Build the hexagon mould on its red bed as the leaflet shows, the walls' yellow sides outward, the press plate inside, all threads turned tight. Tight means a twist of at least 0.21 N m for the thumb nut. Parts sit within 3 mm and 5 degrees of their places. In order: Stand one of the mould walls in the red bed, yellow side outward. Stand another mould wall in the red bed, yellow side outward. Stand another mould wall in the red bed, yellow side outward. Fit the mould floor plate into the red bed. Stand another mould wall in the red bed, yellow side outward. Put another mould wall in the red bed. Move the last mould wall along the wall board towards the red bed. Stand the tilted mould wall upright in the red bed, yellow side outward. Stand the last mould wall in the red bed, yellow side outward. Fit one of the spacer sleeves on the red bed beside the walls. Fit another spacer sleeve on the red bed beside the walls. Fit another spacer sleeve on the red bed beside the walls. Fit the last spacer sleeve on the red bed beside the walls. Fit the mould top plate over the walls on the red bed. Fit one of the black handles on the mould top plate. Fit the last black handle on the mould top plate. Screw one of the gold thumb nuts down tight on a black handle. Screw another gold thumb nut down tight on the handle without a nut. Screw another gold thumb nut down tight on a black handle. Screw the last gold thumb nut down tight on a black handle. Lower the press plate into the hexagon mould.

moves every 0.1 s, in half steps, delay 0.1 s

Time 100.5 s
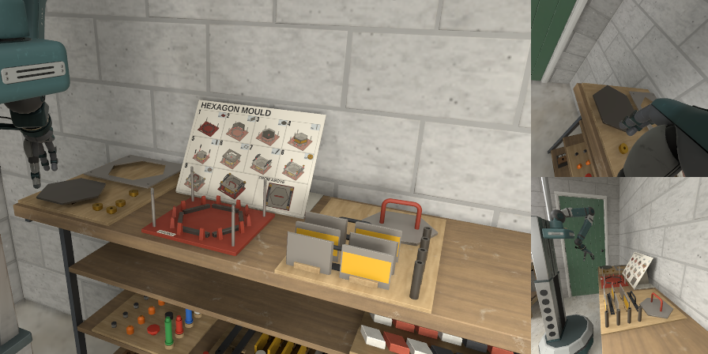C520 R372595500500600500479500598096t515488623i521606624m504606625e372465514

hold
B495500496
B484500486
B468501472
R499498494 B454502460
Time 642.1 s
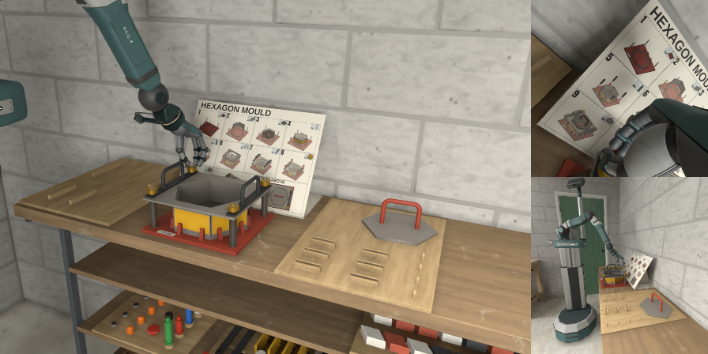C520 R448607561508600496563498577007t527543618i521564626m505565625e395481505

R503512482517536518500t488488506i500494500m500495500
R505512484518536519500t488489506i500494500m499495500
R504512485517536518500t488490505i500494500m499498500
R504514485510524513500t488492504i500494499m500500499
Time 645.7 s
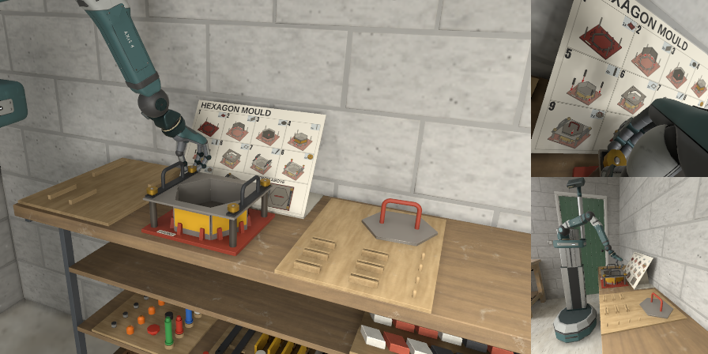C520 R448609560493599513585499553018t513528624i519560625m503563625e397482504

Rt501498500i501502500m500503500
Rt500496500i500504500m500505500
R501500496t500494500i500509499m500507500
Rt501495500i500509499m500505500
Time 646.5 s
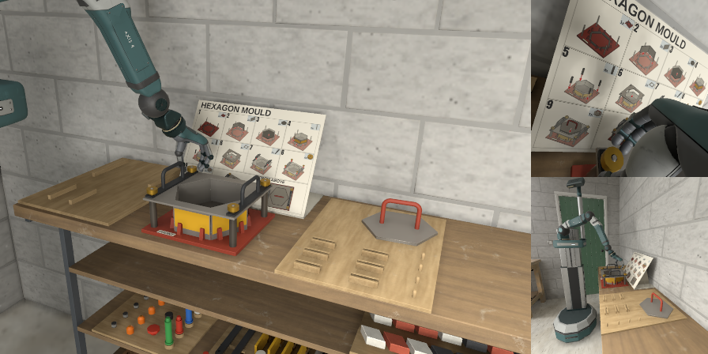C520 R448609559493599512585500553034t515522624i521572625m504570625e397482504

R495500504482466484500
R495500504480464483500
R496500505482464481500
R496500505482464481500
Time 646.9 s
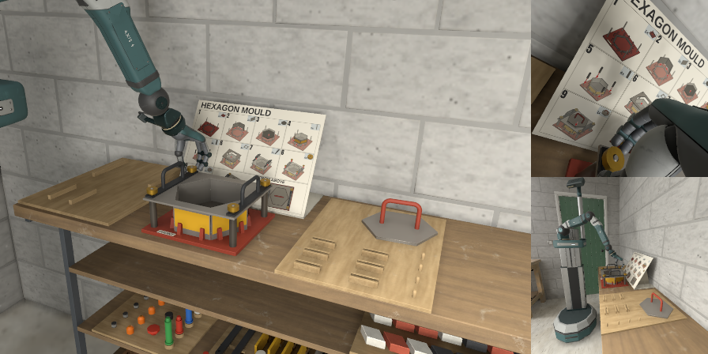C520 R448609559503600499570499572033t515523624i521571625m504570625e396482505

R496500502487476488500
R497498500494490495500
hold
hold
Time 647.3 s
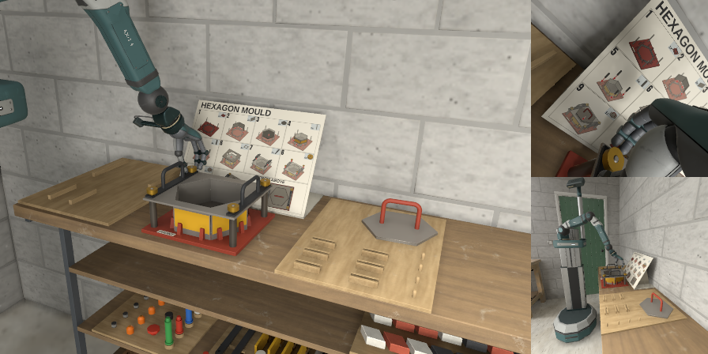C520 R448609559510599493558500581033t515523624i521571625m504570625e395481505

R500500500t500502500i500497500m500497500
Rt500504500i500496500m500496500
Ri500496500m500496500
Rt500503500i500496500m500496500
Rt500498500i500496500m500496500
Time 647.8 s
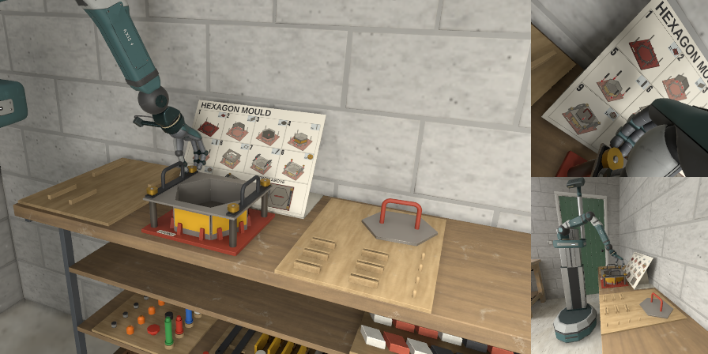C520 R448609559510599493559500581026t515526624i521567625m504566625e395481505

Ri500496500m500496500
Ri500496500m500496500
Ri500501500m500495500
Rt501511498i500494498m500497499
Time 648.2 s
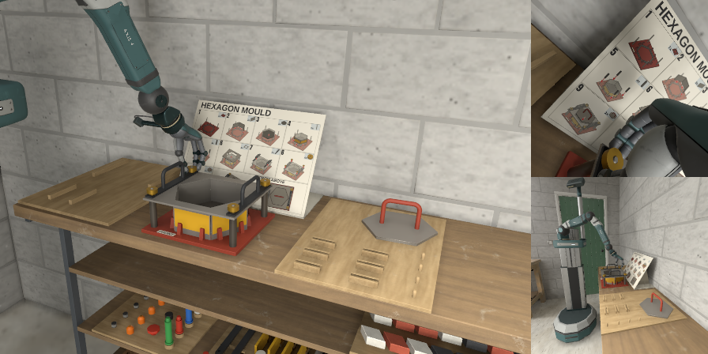C520 R448609560510599493559500581024t515524624i521564625m504562626e395481505

Rt502525492i500485494m500493496
Rt503533488i499479492m500490495
Rt502525492i499483494m500491496
Ri499483494m501491496
R501500498508512506500
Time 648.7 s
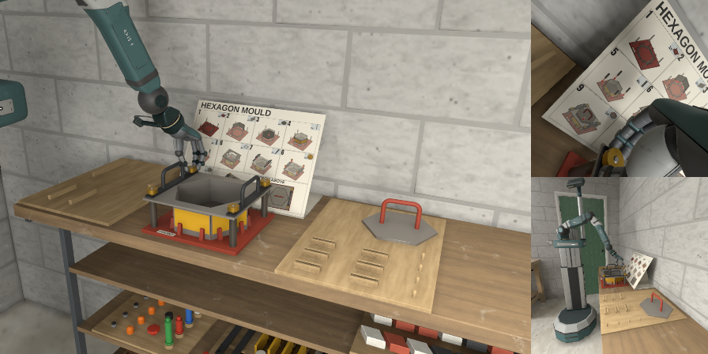C520 R448609559510599493559500581019t515528624i521562625m504561625e395481505

R504500495517528510500t502525491
R504500495524538515500
R503500492525540517500t503527490i499482493m500490496
R503500492525540517500t503530488i499481492m500488495
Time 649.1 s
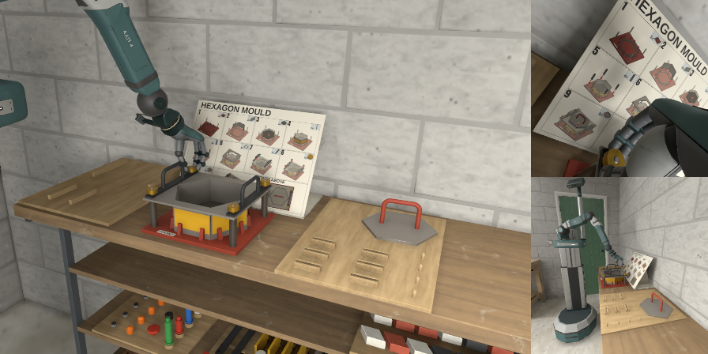C520 R448609560501600506576496565018t514528623i521561625m504562625e396482504

R504500491525540517500t505533486i499479491m500486494
R504500488527540518500t506534485i499478490
R504500488527540518500i498479490m501485493
R504502488527538518500t509534485m501484493
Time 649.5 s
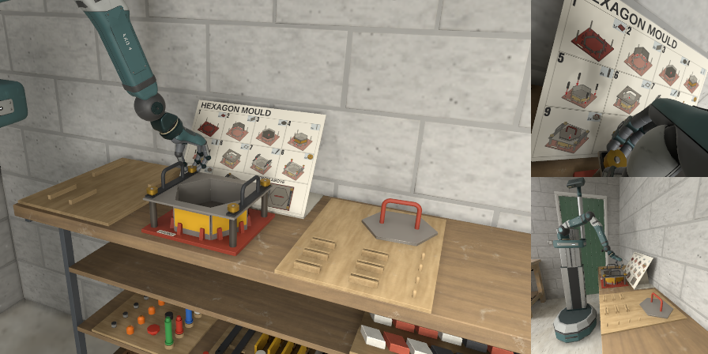C520 R448609560493597525591496542017t511529623i523558624m504564625e397482503

R502502487527538518500
R504502485519528514500
Rt513534485i499481491m500482492
hold
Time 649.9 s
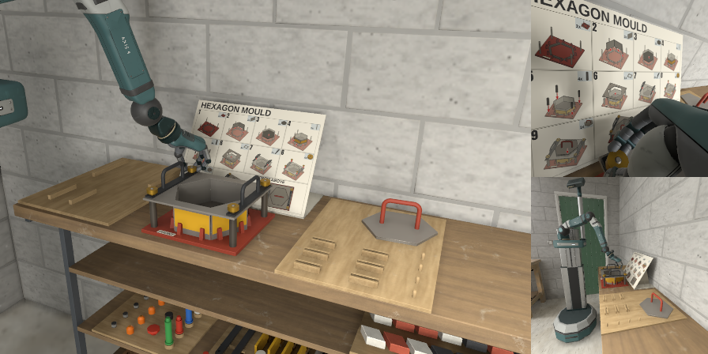C520 R448609560490592538597499525017t509529623i522558624m504564625e398482503

hold
Rt511530488i497483492m501485494
R502500494500500500500t504513497i498493497m501494498
R501498496490488493500t499499500i499500500m501501501
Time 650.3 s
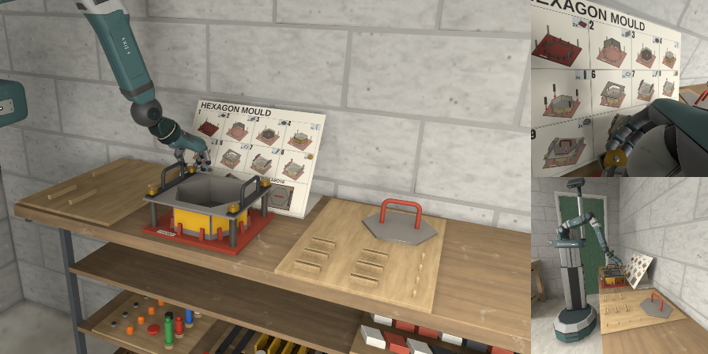C520 R448609559490592538597500525017t511529623i524559625m503564625e398483503

R501498498480474487500t499497500i499502500m500503500
R500498500475464483500t499495500i499504500m500505500
R499498502473462482500t501495500i500508500m500507500
R498498503473462482500t503495501i499509500m500504500
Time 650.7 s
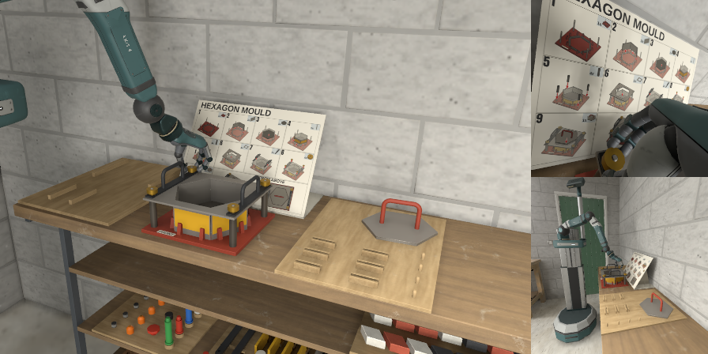C520 R448609559494598521589495546028t511524623i524565625m503569625e397482503

R496500505473462482500t503498501i497508500
R496500505475462483500t503500501i497503500
R496500505475462483500i498500500m501500500
R496500505475460483500t501501500
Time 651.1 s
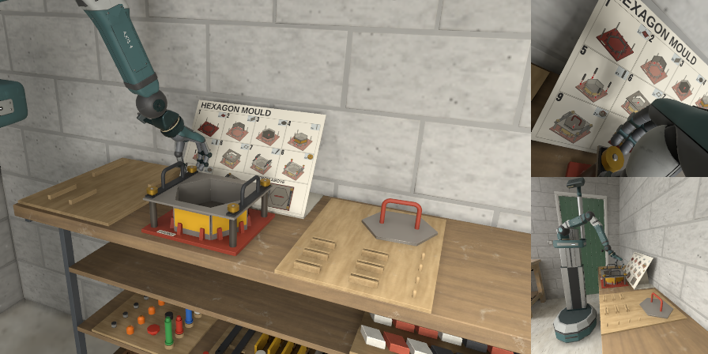C520 R448609559503600503572496569034t515522624i521571625m504571625e396481504

R496500505476462485500i500499500
R498500503484476491500
hold
hold
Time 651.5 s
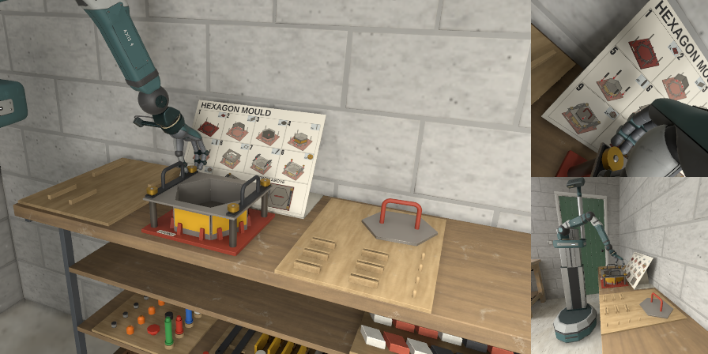C520 R448609559510599492558500581033t515523624i521570625m504571625e395481505

Rt500505500i500496500m500495500
R500498500502502501500
R500498500511516506500i500496500m500495500
R502498497519530512500t500499500i500496500m500495500
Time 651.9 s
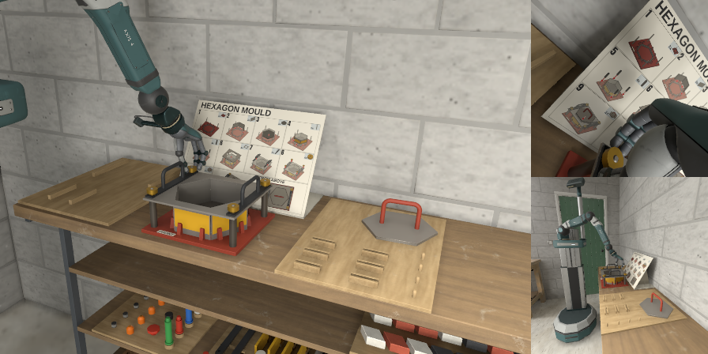C520 R448609559508599495562499579025t515526624i521567625m504566625e396481505

R504500495524538515500i500496500m500495500
R504500495525540517500i500496500m500495500
R502502494525540517500i500496500m499500500
R502502494525538517500t501508499i500497499m500497499
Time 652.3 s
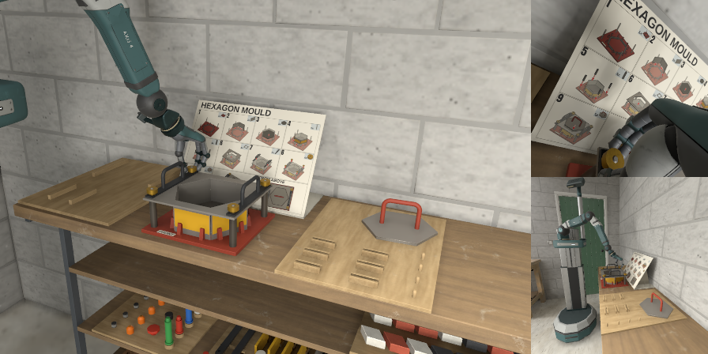C520 R448609559498599511581495558023t515525624i521563625m504563626e397481504

R502502491525538517500t502523493i499488495m500492496
R502502491527538518500t504535486i499480491m501487494
R502502491527538518500i499480491m501486494
R502500491525536517500t506535484i498478490m501484493
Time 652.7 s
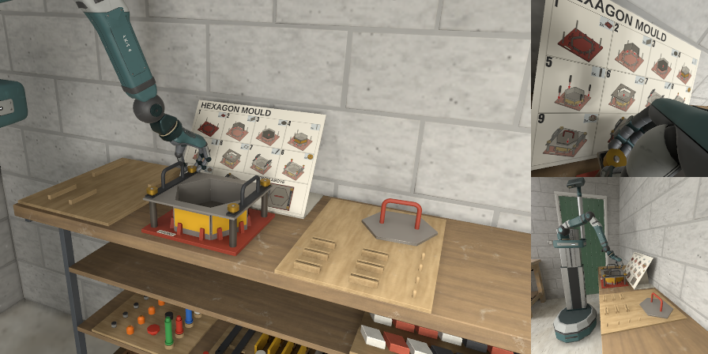C520 R448609559491595531594497534018t512529624i522560624m505564626e398482503

R503500492516524512500
R502502491506510505500t510535484
hold
hold
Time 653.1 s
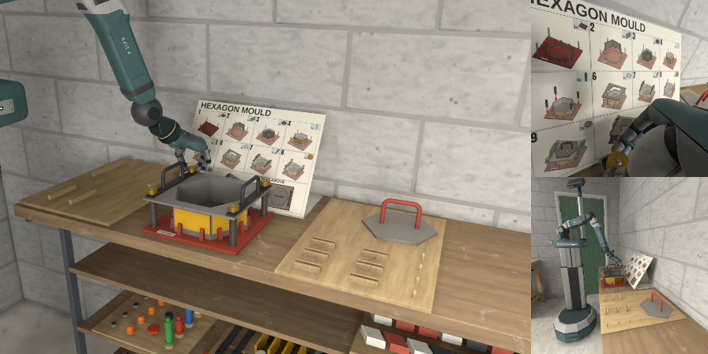C520 R448609560491592539597499525019t510529623i516561624m505563625e398483503

R502502487t509528490i504482493m500488496
R501500488497500500500t503510498i501494499m500496499
R502500491488488496500t499499500i498501500m500501500
R501500496480476490500t498497500i496503500m500503500
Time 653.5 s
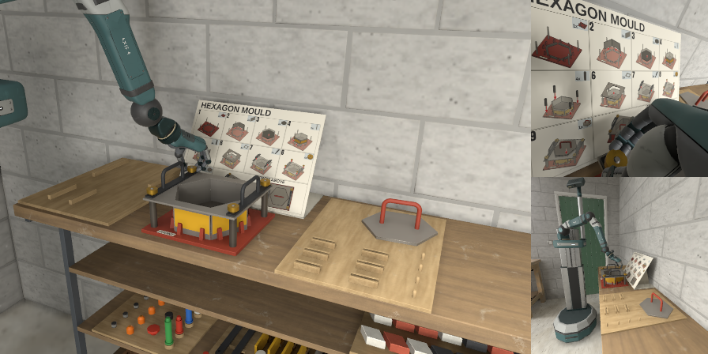C520 R448609560491593536596499528021t511527624i518562625m505564626e398482503

R500500497474468488500t498495499i497504499m500505499
R498498499474466488500t501494500i501507500m500506500
R498498503475466486500t503495500i502505500m500504500
R498498503475466486500t504497500
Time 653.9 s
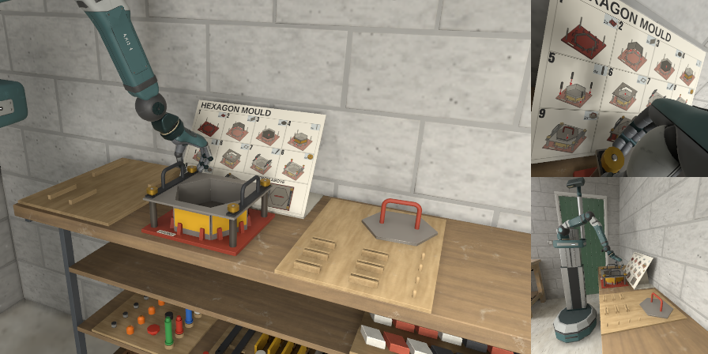C520 R448609559493598517587497549034t512521624i517569625m504571625e397482503

R499498504477466487500t503500501i503502501
R499498504478468489500t501502501
R499500502485478494500
R499500502i501500500
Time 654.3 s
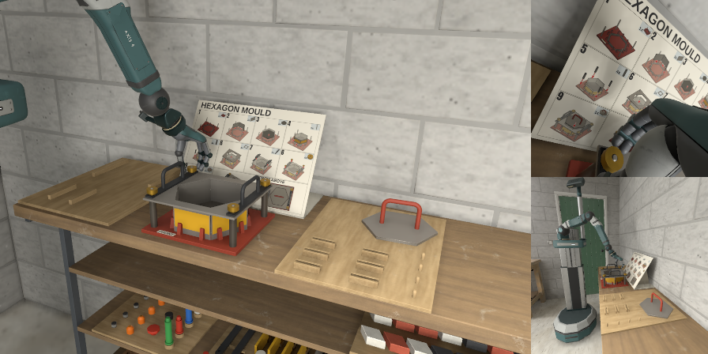C520 R448609559498600502575500566035t515522625i520571626m504571626e396481504

Rt500501500
hold
Rt500506500i500494500m500495500
hold
R498500499502502501500t500506500i500494500m500494500
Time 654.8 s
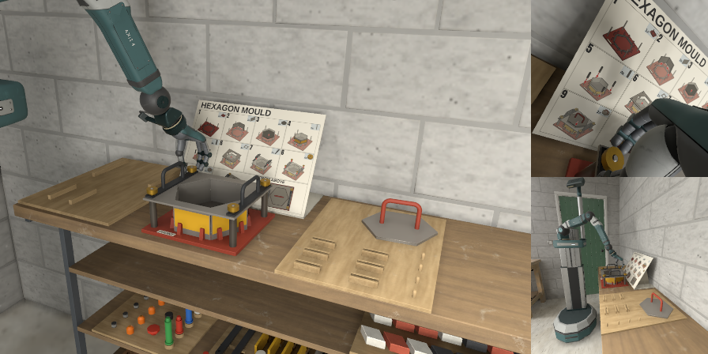C520 R448609559498600501574500567029t515525625i521568626m504569626e396482504

R500500497509512504500t500501500i500493500m500494500
R502500497517524508500i500493500m500494500
R504500495522532511500t501503499i500497499m500499499
R502502494523534513500t502519495i500490496m500496498
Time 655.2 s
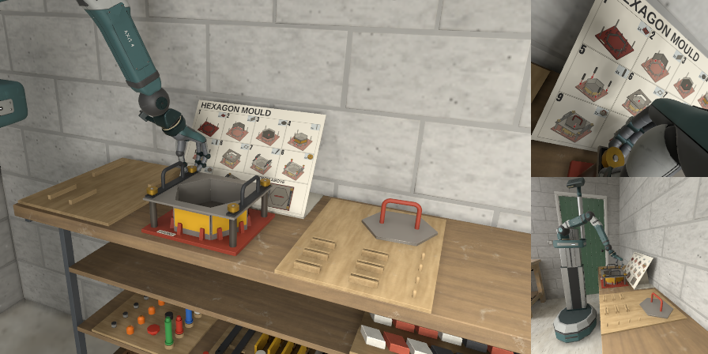C520 R448609559495599509581498558022t514526625i521563627m504563626e397482504

R500502493523532513500t504533488i499482492m500492496
R502500494523532513500t505537484i499477490m500488495
R502500494523532513500t506538482i498475489m500486494
R503500492522530511500i498476489
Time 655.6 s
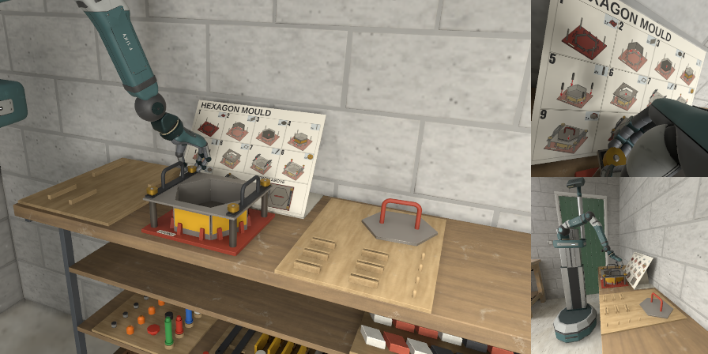C520 R448609559491596527593499538017t513530624i523561625m504564625e398482503

R502500494515520506500i495479490m501485493
R502500497t509537482
R502500497502502501500
hold
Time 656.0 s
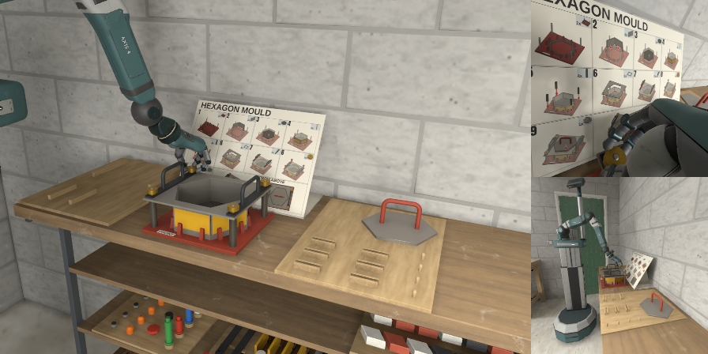C520 R448609559490593536596500527015t512531624i531556624m505565625e398482503

hold
R501500498509508502500t510537482i489481490m500483493
R502500497518516503500
R501502496524522505500t511537482i490480489
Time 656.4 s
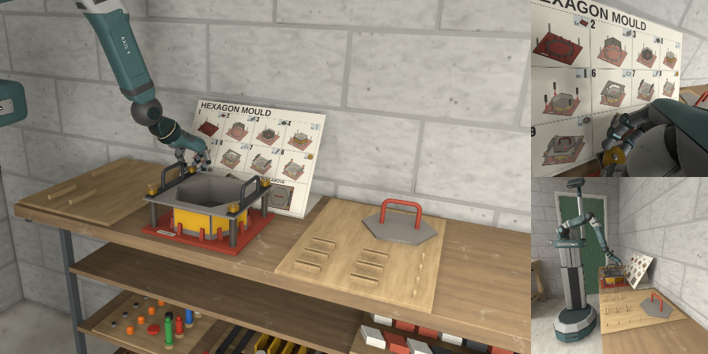C520 R448609559491591540597500523015t512531624i528557624m505565625e398483503

R503504492524520505500
R502506494515514504500t514537482i495485493m501482492
hold
hold
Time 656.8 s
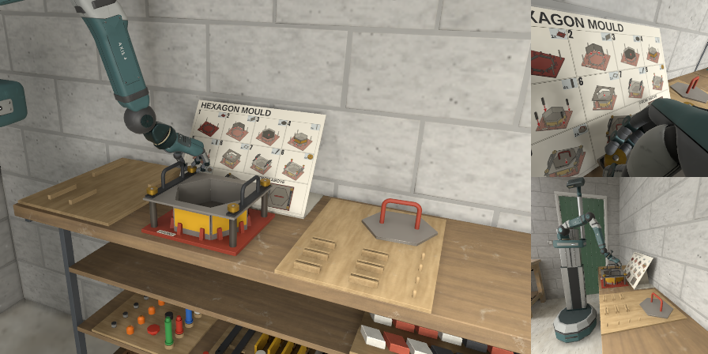C520 R448608559494585553599499512014t512531624i522554623m505566626e398484503

Rt514537481i499487494m500481491
R500508483t497516492m499490496
Rt495501500i501497499m500499500
R497510488t496492503i499502501m500504501
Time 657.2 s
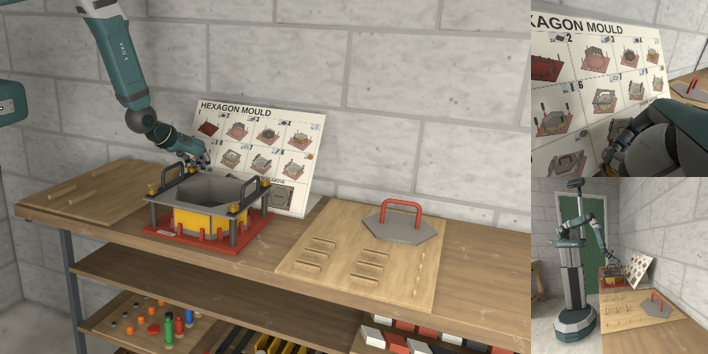C520 R449608560495584554599499512000t525545619i520553622m505563625e399484503

Rt496490503i499504501m501506501
R498510489t496490502i500506501m500507500
Rt493482503i499515502m500508500
R500510490494498501500t492480502i500519502m499503499
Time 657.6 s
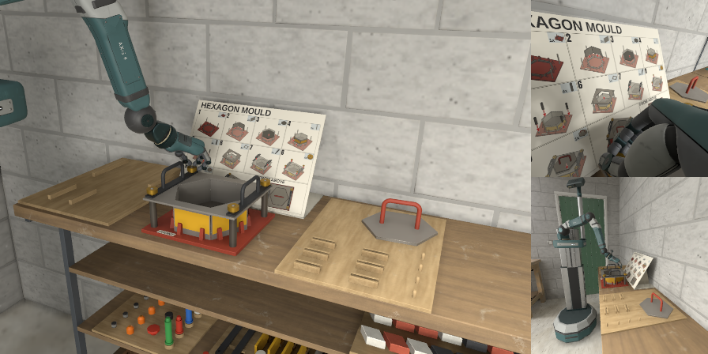C520 R448608560495584553599499512010t523538621i521555622m505570626e399484503

R500508493485486496500t490480503i500522503
R501508498472474491500t495491501i500522503
R505506504467466487500t499501500i499519502
R502498507467464487500i500499501
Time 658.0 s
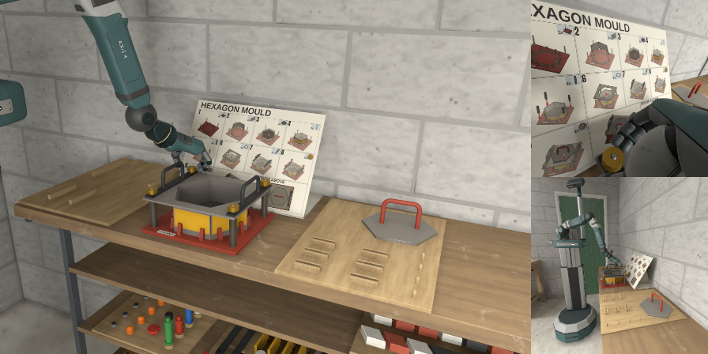C520 R448609558493591541597497523042t514517624i521578625m505572625e398483503

R498494506468464489500t501504500i500492500
R498496506468464489500
R500498507468462489500
R499500504473464489500
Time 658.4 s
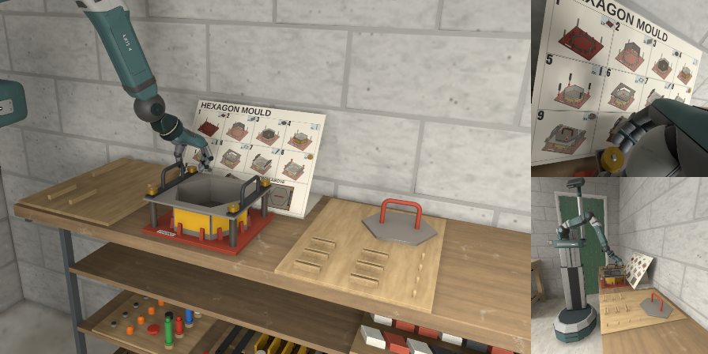C520 R448609559493598518588497548035t515522624i521573625m505572625e397482503

R498498503482476494500
hold
hold
hold
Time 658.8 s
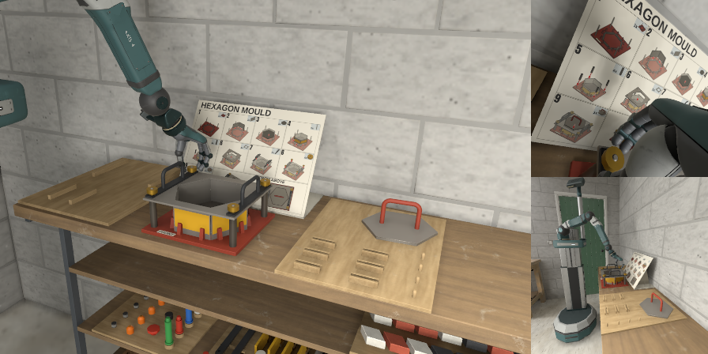C520 R448609559495600506580500560035t515522624i521572625m505572625e397481504

Rt500504500i500496500m499495500
hold
Rt500504500i500496500m500495500
Rt500504500i500496500m500495500
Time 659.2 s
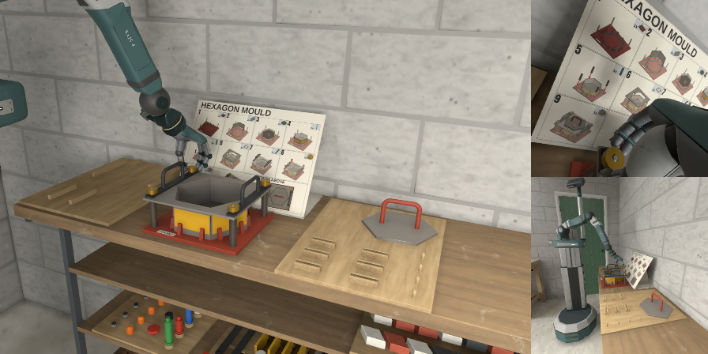C520 R448609559495600507580500560027t515526624i521568625m504567625e397481504

Rt500504500i500496500m500495500
R501500498502502501500t500499500i500496500m500495500
R501500498506510502500i500496500m501500500
R502500497512518507500t501508498i500496499m500498499
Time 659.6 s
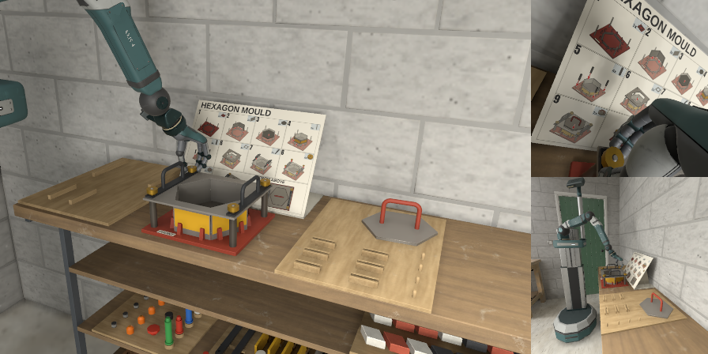C520 R448609559494599509581500558024t515525625i521564625m504563626e397481504

R501500496514522508500t502525493i500488496m500494497
R500500493516524509500t504536486i499481492m500489495
R502500494516524509500t503528490i499485494m500490496
R504500495514522508500t504530488i499482493m501488495
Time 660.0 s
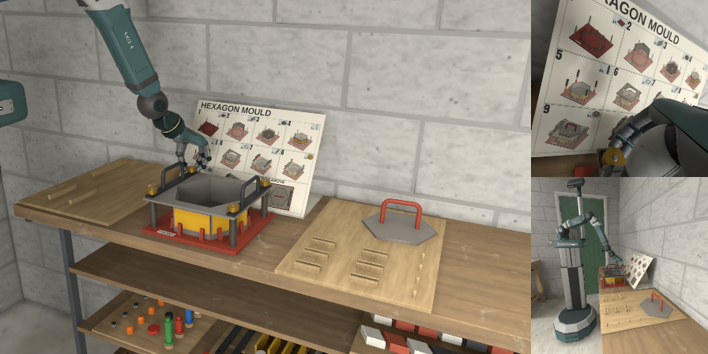C520 R448609559490597520590500544019t514530624i521563625m504563625e397482503

R502500494509514504500t506533486i499480492m501487495
Rt507537483i499478491m501486494
hold
hold
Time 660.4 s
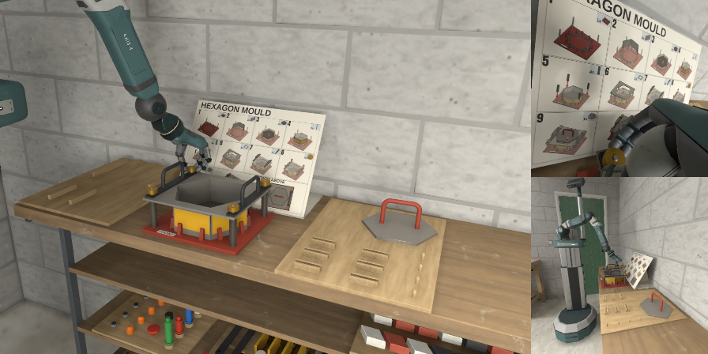C520 R448609559490596525592500539018t513530624i522562625m504564625e397482503

R504500495506508502500m501485494
R502500494512514504500
R502500494515518506500
R502500494514518505500
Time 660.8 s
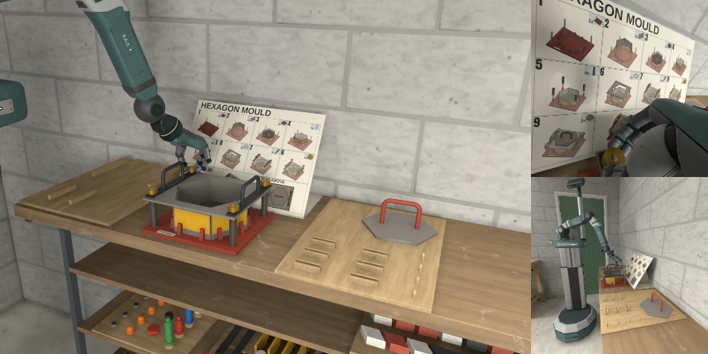C520 R448609559490594532595500532018t513530624i523562625m505564625e398482503

R502500494510512503500t509536483i497479490
hold
hold
hold
Rt508528489i499483493m500488495
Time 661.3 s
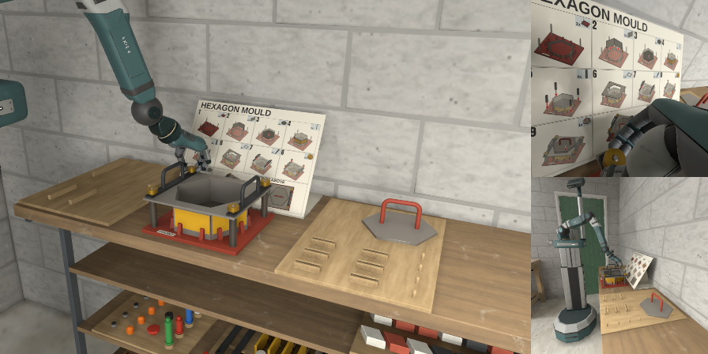C520 R448609559490593536596499527019t512530624i522562625m504564625e398482503

Rt503510497i500494498m500496498
Rt500499500i500501500m500501500
Rt500497500i499503500m500503500
Rt500496500i499505500m500505500
Rt501492500i499509500m500509500
Rt502493500i500509500m500505500
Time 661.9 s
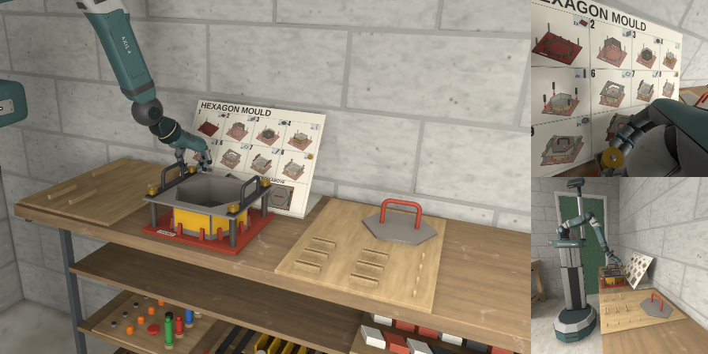C520 R448609558490593536596500527027t512525624i521567625m504568625e398482503

R500500500t502496500i500504500
R500498500t502500500
R500488500
R500474500i500499500
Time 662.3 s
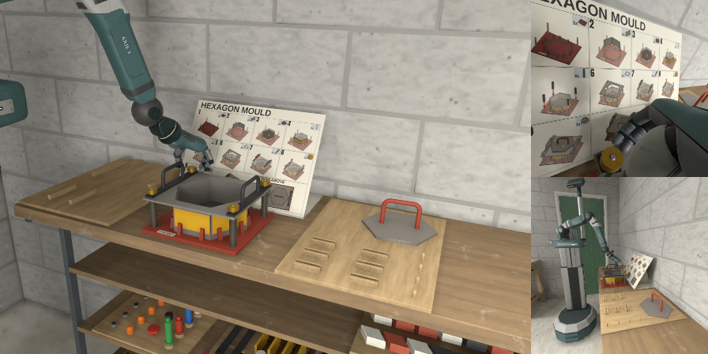C520 R448609558490593536596500527037t514521624i521573625m504572625e398482502

R500460500
R500448500
R498444499
R500444500
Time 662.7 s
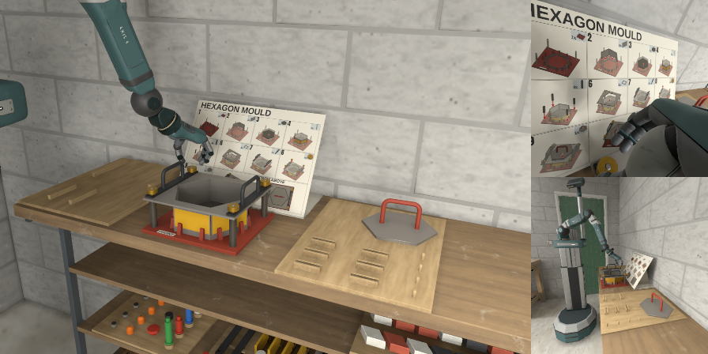C520 R449600558490593537596499527036t515521624i521572625m504572625e395474500

R498454499
R500468500
R500484500
hold
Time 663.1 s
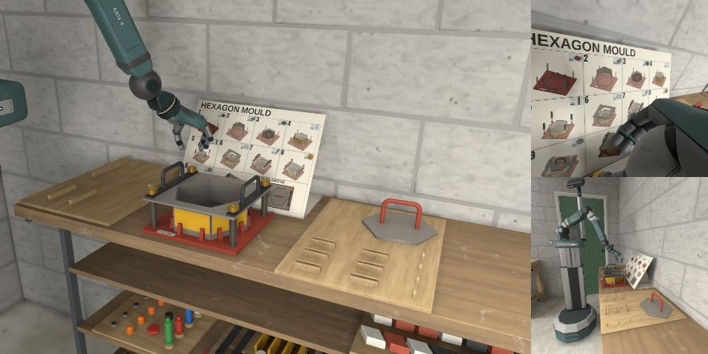C520 R448592558490593536596499527036t515521624i521572625m504572625e393469498

hold
hold
B503500499
B512500498
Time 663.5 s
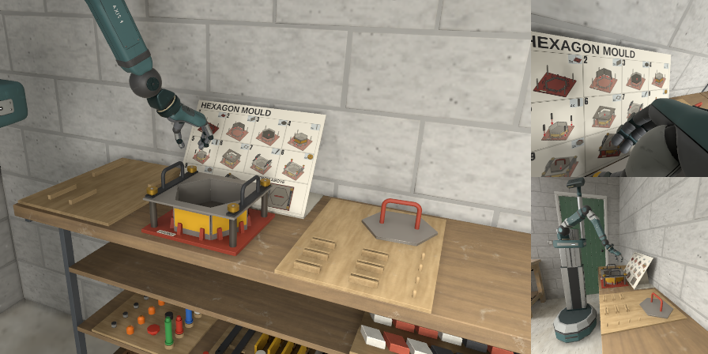C520 R449591558490593536596500527036t515521624i521572625m504572625e393469498

B526500496
B540500494
B551500492
B560500491
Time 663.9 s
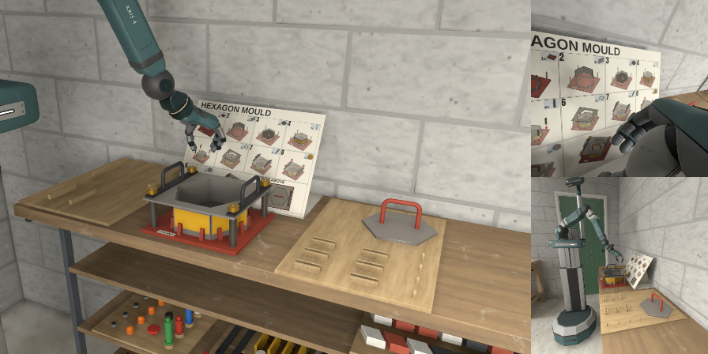C520 R464591549491593537597500525036t515521624i521572625m504572625e407469490

B565499490
B567499489
B564499489
B559500491
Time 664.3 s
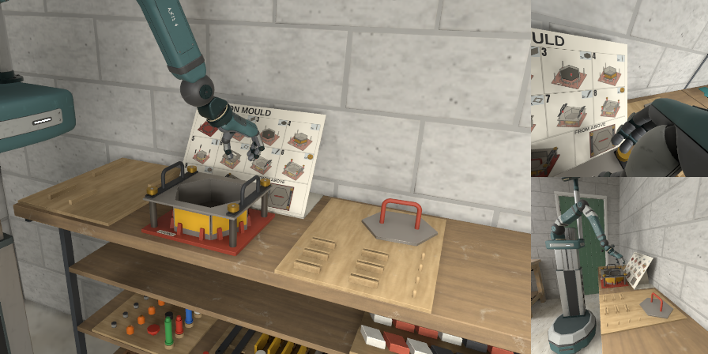C520 R491592533492593537598500522036t515521624i521572625m504572625e432469476

B551500492
B540500493
B527500494
B513500498
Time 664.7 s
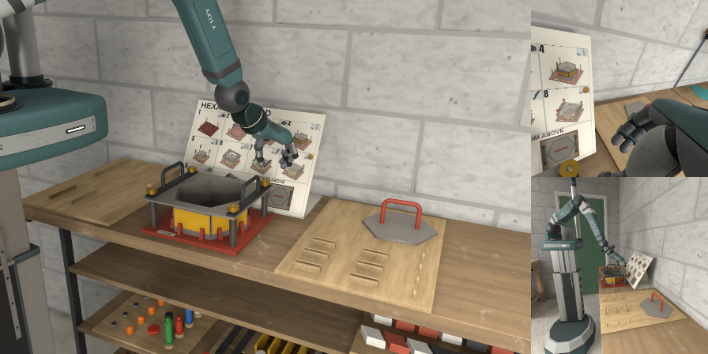C520 R508592522493593537598500520036t515521624i521572625m504572625e447469466

B505500505
B504500515
B508500528
R501500498 B513500540
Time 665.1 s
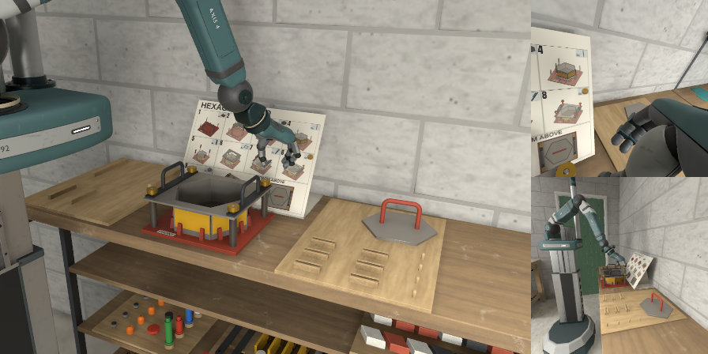C520 R505591526492593537597500524036t515521624i521572625m504572625e448469467

R500500500 B517501551
B520501562
R499500502 B522501570
R499500502 B525502575
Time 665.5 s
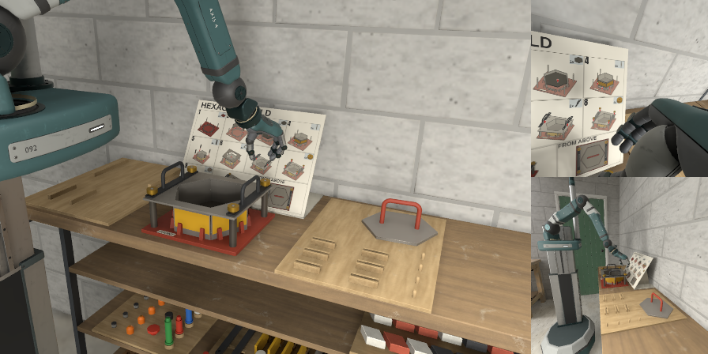C520 R494591542485593535592500539036t515521624i521572625m504572625e448468475

B527502580
B527502582
B527502583
B527502582
